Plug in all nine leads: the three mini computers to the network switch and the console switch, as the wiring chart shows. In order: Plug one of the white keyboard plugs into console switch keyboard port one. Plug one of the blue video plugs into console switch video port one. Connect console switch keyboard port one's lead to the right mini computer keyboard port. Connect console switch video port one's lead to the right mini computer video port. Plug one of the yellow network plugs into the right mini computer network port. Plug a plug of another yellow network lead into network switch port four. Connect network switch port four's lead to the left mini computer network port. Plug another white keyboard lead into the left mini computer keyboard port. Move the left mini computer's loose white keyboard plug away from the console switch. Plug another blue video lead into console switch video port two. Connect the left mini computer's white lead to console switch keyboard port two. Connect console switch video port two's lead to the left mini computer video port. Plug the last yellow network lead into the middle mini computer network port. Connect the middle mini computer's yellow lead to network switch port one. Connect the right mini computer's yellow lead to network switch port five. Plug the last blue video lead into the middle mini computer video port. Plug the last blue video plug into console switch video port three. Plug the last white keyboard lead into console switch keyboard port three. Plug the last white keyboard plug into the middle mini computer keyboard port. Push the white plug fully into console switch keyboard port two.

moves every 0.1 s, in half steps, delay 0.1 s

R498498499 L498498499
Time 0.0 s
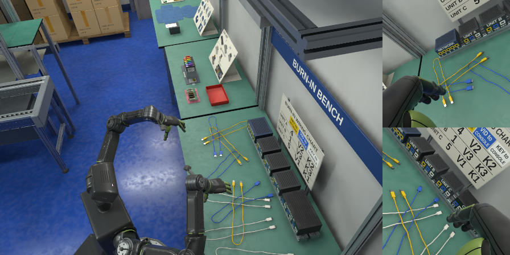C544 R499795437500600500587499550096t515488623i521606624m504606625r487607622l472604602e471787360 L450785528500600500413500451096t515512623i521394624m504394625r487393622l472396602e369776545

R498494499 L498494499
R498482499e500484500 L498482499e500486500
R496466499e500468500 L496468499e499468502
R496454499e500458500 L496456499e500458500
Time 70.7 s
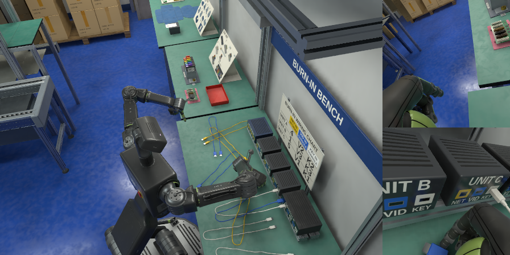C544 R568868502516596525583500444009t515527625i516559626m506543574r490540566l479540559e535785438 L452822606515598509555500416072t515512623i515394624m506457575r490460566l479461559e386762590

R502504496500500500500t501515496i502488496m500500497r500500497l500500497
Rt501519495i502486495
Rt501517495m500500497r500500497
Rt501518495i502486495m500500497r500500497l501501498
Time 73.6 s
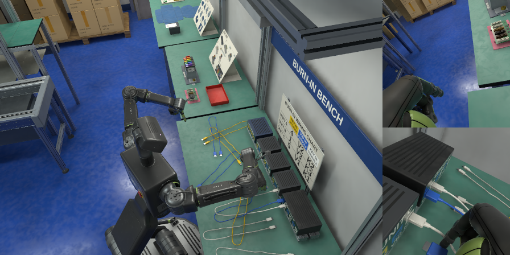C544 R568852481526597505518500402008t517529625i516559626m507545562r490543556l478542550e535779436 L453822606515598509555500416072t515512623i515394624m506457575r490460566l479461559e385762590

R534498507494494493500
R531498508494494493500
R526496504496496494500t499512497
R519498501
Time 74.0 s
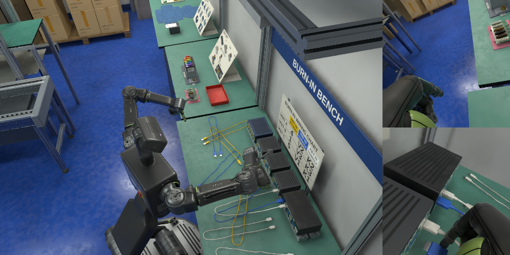C544 R575852483530595502521495402008t517529625i516559626m507545562r490543556l478542550e534780440 L453822606515598509555500416072t515512623i515394624m506457575r490460566l479461559e385762590

R513498501
R509498499
R507498499
hold
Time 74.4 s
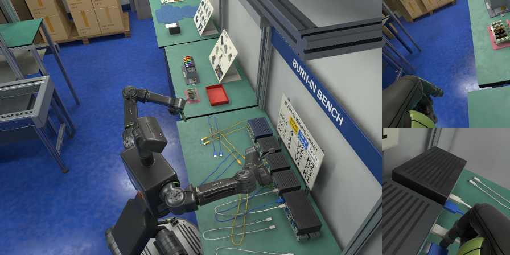C544 R578852484531595501522494403008t515529625i516559626m507545562r490543556l478542550e534781442 L453822606515598509555500416072t515512623i515394624m506457575r490460566l479461559e385762590

R503498499
R503498499t503513497i502486495
hold
Rt504515496i503484494m500500501l501500501
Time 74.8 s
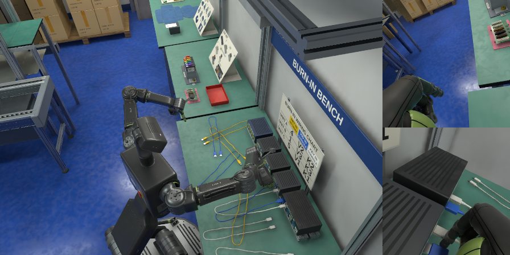C544 R578852484531595501522494403008t514529625i516559626m507545562r490543556l478542550e534781442 L452822606515598509555500416072t515512623i515394624m506457575r490460566l479461559e385762590

Rt504517495i503482493
Rt505521493i504479491
R499498497t504523492i504477490
R496498498500498500500t505524492i505476489
R493498497t504523492
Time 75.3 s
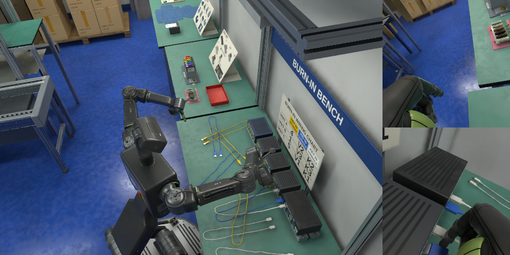C544 R578852483531595501522494403007t515530624i518559626m507545563r490543556l478542551e534781442 L452822606515598509555500416072t515512623i515394624m506457575r490460566l479461559e386762590

R486498497500498500500t504519494i502479491
R483498493500498500500t502513496i502486495m500500499
R483498493500496500500t501511497i502488496
R488498493
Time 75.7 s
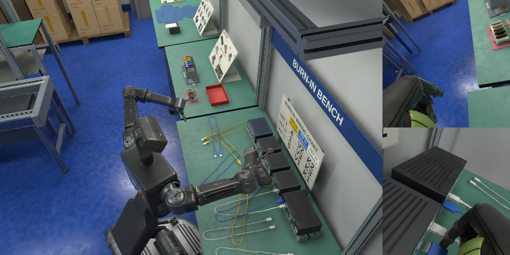C544 R576852483531595501524494403008t517529625i516558626m507545563r490543556l478542551e534780440 L453822607514598509555500416072t515512623i515394624m506457575r490460566l479461559e385762590

R493498495i502489496
R496498498
hold
hold
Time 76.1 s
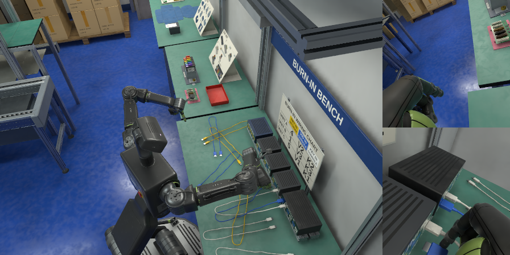C544 R574852483531595502525494403008t516528625i516558626m507545562r490543556l478542551e534780440 L453822606515598509555500416072t515512623i515394624m506457575r490460566l479461559e385762590

hold
R501498498502502501500
R505498498503506503500
R509500499505508504500
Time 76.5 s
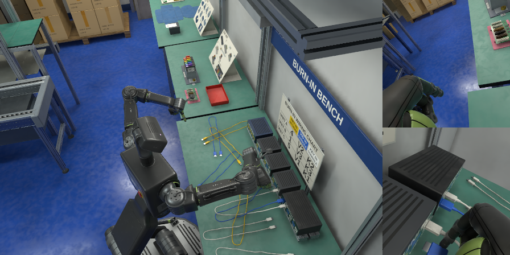C544 R575852483530595502523495403008t516528625i516558626m507545562r490543556l478542551e534780440 L453822606515598509555500416072t515512623i515394624m506457575r490460566l479461559e385762590

R513500501505508504500
R511498500
R509498499
R509498499
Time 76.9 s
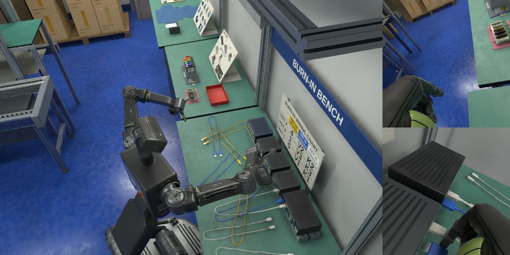C544 R577852483528596503519497402008t516528625i516558626m507545562r490543556l478542551e534781441 L453822606515598509555500416072t515512623i515394624m506457575r490460566l479461559e385762590

R509498499
R507498499
R505498498
Rt501514497i502485495m500500501
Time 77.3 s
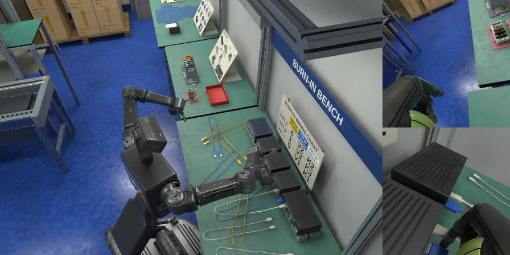C544 R579852484528596503519497402008t515529624i516559626m507545562r490543556l478542551e534781442 L452822606515598509555500416072t515512623i515394624m506457575r490460566l479461559e385762590

Rt502516496i503483494
Rt503519495i503481493
Rt504520493i504479491
Rt504526491i505473488
